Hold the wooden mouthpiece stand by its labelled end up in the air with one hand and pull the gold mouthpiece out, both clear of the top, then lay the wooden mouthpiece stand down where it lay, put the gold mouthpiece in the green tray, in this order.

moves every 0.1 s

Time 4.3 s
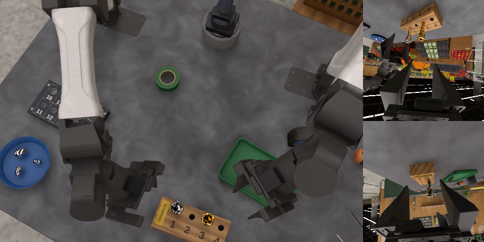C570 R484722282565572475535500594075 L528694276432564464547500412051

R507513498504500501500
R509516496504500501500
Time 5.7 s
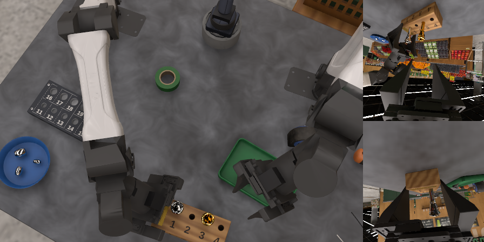C570 R493732278564574477536498593075 L528694276432564464547500412051

R510515497
R508511498
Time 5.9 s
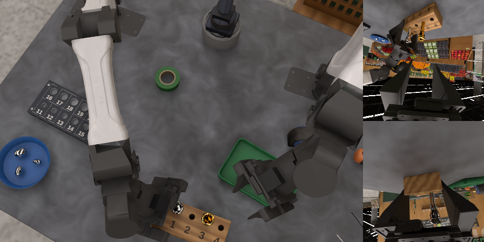C570 R495735277564574478536497593075 L528694276432564464547500412051

hold
R502504500
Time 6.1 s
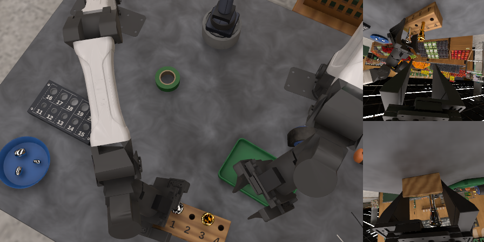C570 R495735277564573478536497593075 L528694276432564464547500412051

R501503500
hold
R500504500501500500460
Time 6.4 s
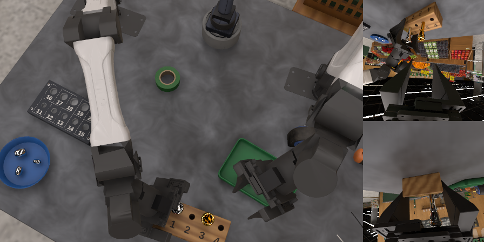C570 R495735277564573477536497593073 L528694276432564464547500412051

R501503501501500500460
R503500502500499500490 L500501500
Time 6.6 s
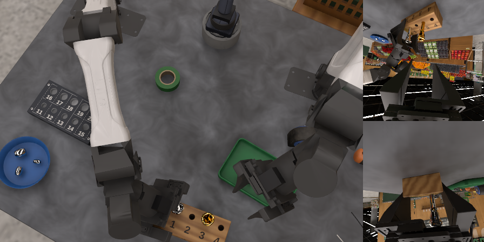C570 R495735277564573478535498593070 L528694276432564464547500412051

R503490499498500499490 L499502500501500499500
R505476496495499497490 L497503500
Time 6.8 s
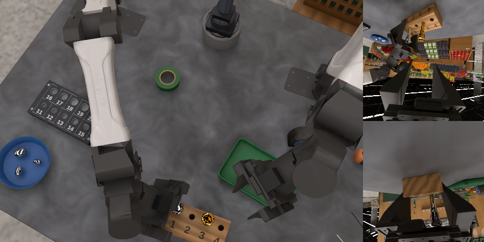C570 R495735277564573477536498593070 L528694277432564464547500412051

R508459493493500496500
R511442491491501494500 L498501499
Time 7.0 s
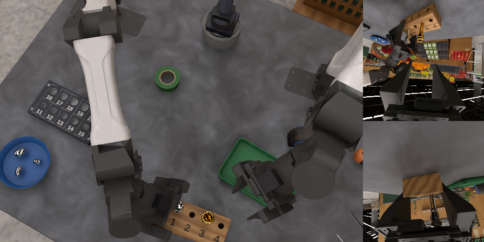C570 R496734278564574479536495593070 L528695276433565464547500412051

R510429485487506494500
R509420480484511494500
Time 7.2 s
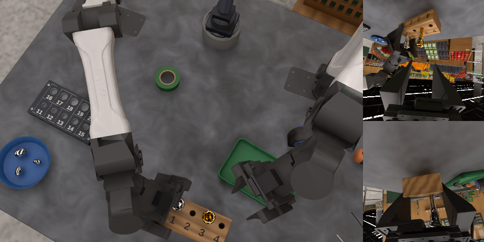C570 R496728278562574474542496590070 L528695276433565465547500411051

R509420480484513494500
R509427482485512493500 L499499499
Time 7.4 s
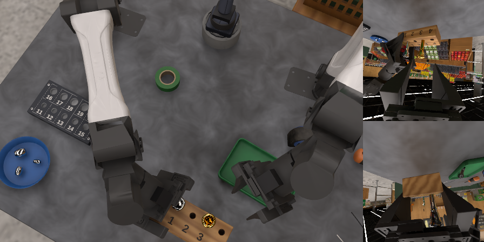C570 R495719277558573465552499586070 L528695276433565465547500412051

R508441485487509494500
R508453487489505494500
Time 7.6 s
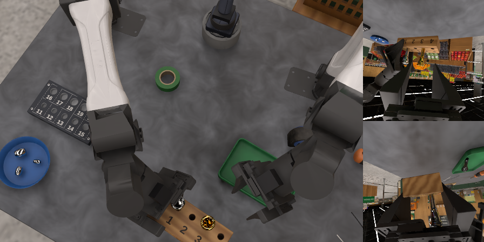C570 R495714276556573460558500582070 L528695276433565465547500411051

R509461488
hold
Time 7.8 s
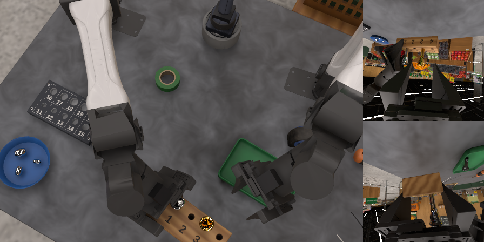C570 R495714277555574461559498581070 L528695276433565465547500411051

hold
R511461484486498494500
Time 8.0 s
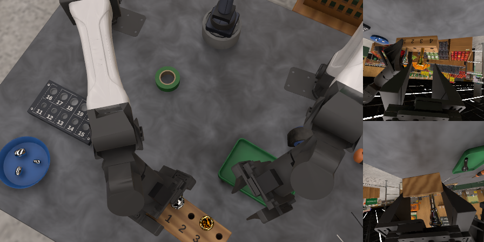C570 R495714277555574461559498581070 L528695276433565465547500411051

hold
hold
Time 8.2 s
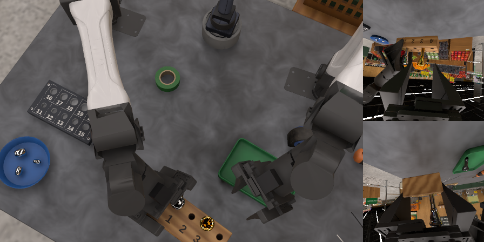C570 R495714277555574461559499580070 L528695276433565465547500411051

L493500497500500501500
L486501493499499503500
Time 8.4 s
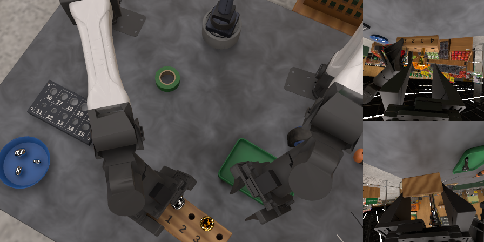C570 R495715277555574461559499580070 L526695276432564465547501411051

R510461485 L477502487498499505500
L470503483498499507500
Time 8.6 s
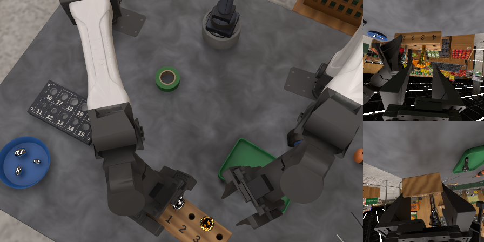C570 R495714277555574461559499580070 L521695273430561463547501412051

L468504483499499506500
L470504485499499504500
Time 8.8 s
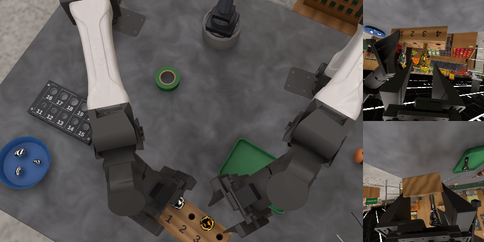C570 R495715277555574461559499580070 L515697270428558463548503412051

L476503488
L483503492
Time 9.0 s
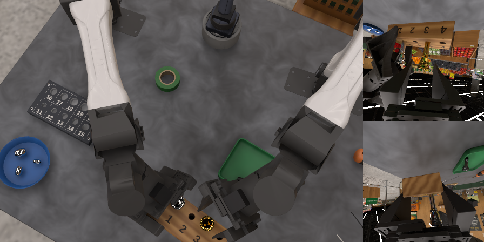C570 R495715277555574461559499580070 L511697268427557462548503412051

hold
L496500498
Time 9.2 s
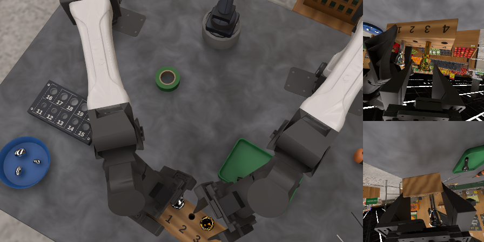C570 R495715277555574461559499580070 L510698268427557462548503412051

hold
L498499499499500500460
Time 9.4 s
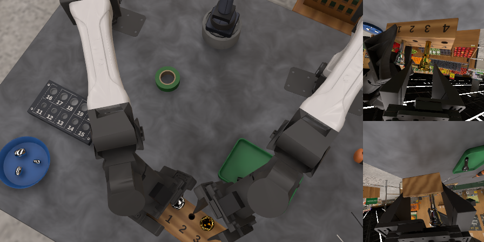C570 R495715277555574461559499580070 L510698268427557462548503412051

L498500499499500500460
L499500499500500500460
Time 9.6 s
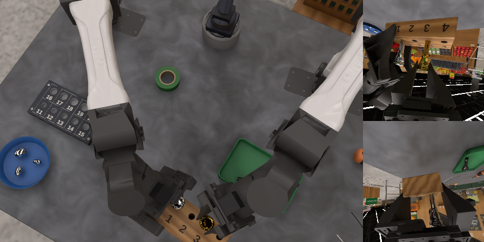C570 R495715277555574461559499580070 L510697267427557461548502412026

L499500500500500500474
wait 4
R510463487488498494500 L498489498497500501500
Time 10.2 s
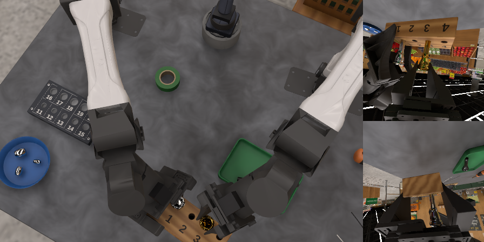C570 R495715277555574461559498581070 L510697267427557461548502412026

R509465489489498495500 L496477496494500502500
R508467490490498496500 L495463492490500503500
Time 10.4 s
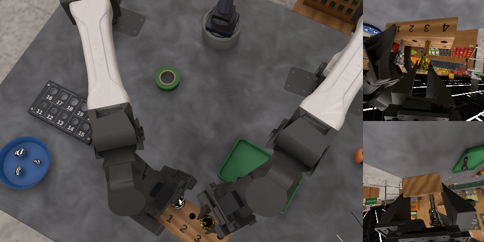C570 R496714277556573461559498581070 L510697267429558461549501413026

R505469491491499497500 L492449489486501505500
R503476492494500498500 L490435486482501508500
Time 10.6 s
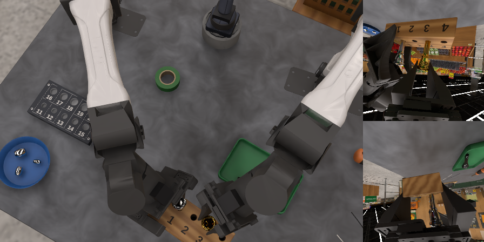C570 R496712276556572459559500581070 L510693267430559459549498413026

R502486496497500499500 L489425484479501511500
R501497500501500500500 L488417483477501513500
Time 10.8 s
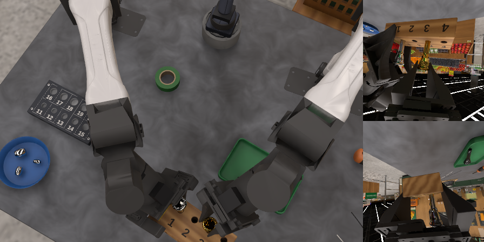C570 R496709274557570457559502581070 L511689265431557456549494413026

R501510507505500502500 L487413484475502514500
R497519510508501503500 L487409484474502515500
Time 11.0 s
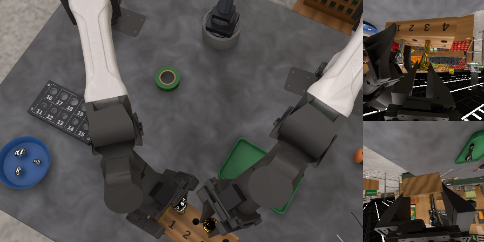C570 R497707273558568455559503581070 L511686265431556455549491413026

R496526513511501504500 L487408484474502516500
L489416484
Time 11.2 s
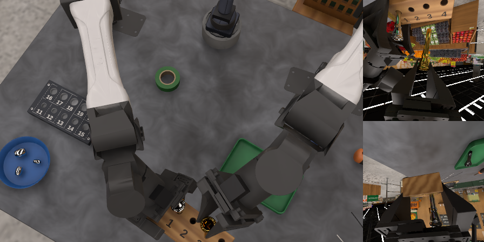C570 R495714276554575462560498580070 L509672263427546450549484414026

R501508507 L493446488483501511500
L496474495
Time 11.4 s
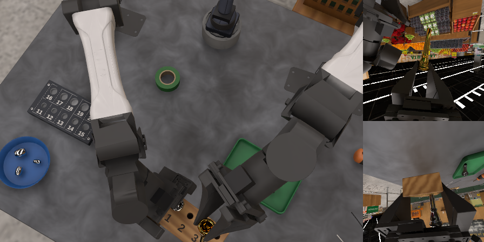C570 R494720279552579468561493579070 L508666261424538447549480415026

hold
R507475488 L500489497496500502500
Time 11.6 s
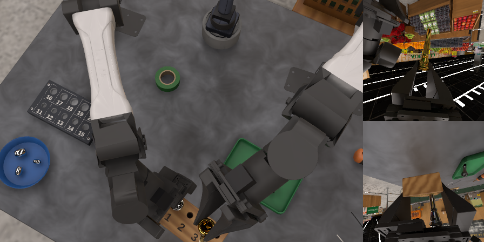C570 R494720279552579468561493579070 L508666261424538447549480415026

R507481487490495495500 L503492497499500499500
R508489486489491494500 L507496498502500494500
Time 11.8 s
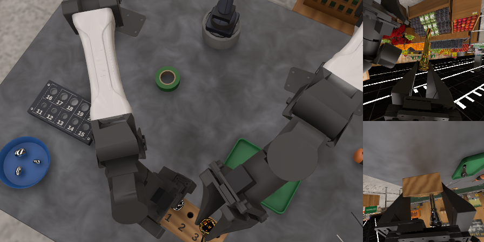C570 R494721279553578468558493581070 L509666261426542448549480415026

R511498485487484493500 L512501501504502486500
R510505483486479492500 L516509508506504478500
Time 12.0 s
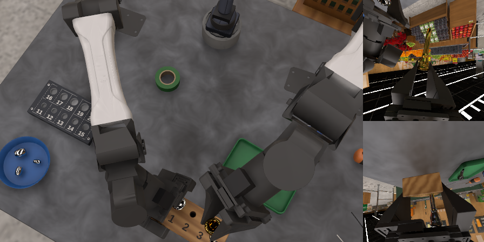C570 R495724278559576471548495587070 L512668262431553451545479413026

R508508484488482493500 L523519521508506472500
R507506486490488494500 L530528532509508468500
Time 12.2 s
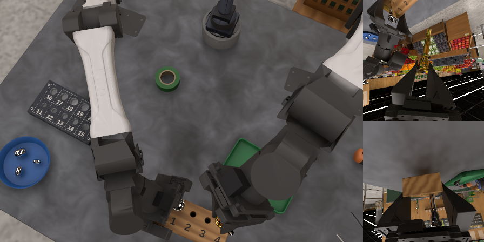C570 R495731278563574477539496592070 L517674267442570459536477410026

R507498487490493494500 L531532541508511467500
R508492487491496494500 L529533545506512468500
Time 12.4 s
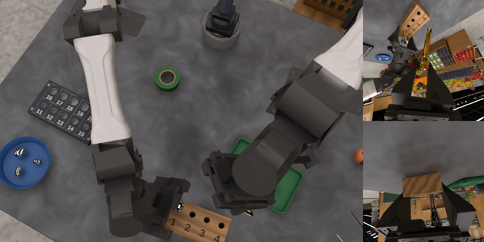C570 R495734278564574478536497593070 L524682276458585468523476406026

R506490489493498496500 L528536545504513469500
R504491492495499497500 L527539545504513470500
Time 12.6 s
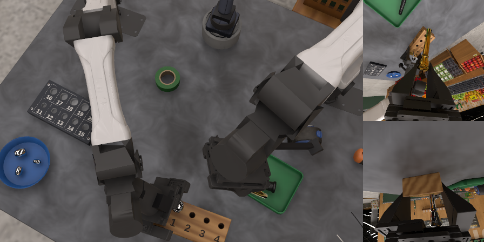C570 R495735277564574478536497593070 L530690286476594475508476403026

R502497495497499498500 L527542544504514469500
R501501497499500499510 L525543544504516468500
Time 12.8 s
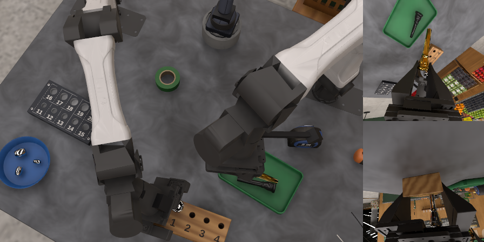C570 R495735278563574478536497593072 L535700295495598480494480402026

R501502498 L523542539504518467500
R499501498 L521540533503519466500
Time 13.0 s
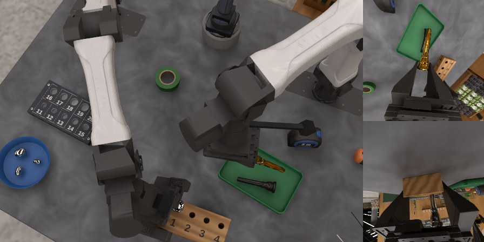C570 R495735277563574477536498593075 L539708302514597482477486404026

R498497501500499499500 L517534522503518469500
R494489503 L513525514503516473500
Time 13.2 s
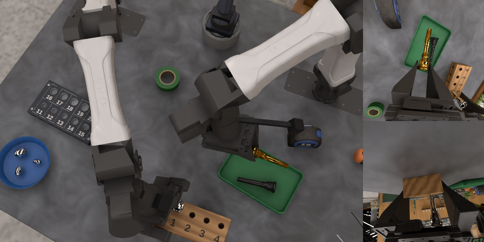C570 R494735278564574478536497593075 L542715306532593482464494407026

R488481505 L508516508502513481500
R482473507 L506510504501509487500
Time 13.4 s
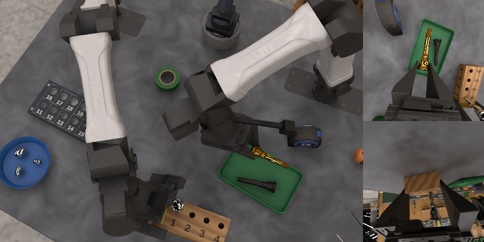C570 R492732279564574479536496593075 L543718308540589480456500410026

R477464507 L504504501500504492500
R475458508 L503500500500502496500
